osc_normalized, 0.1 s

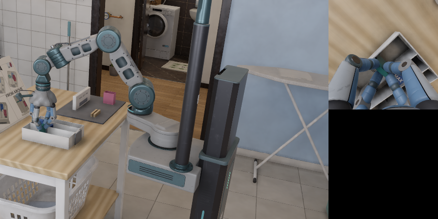R 582 130 76, 0 2 -100, 12 -99 -2, 26, tips 0 -24 157, 14 0 158, 0 20 156, -14 0 158. Base. Camera -381 1388 797, 30 -88 -36, -93 -36 11

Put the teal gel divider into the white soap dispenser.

[0.000, -0.001, -0.004, 0.000, 0.000, 0.000, 0.72, 0.000, 0.000, 0.000, 0.000, 0.000, 0.000, 0.000, 0.000, 0.000, 0.000, 0.000, 0.000, 0.000, 0.000, 0.000]
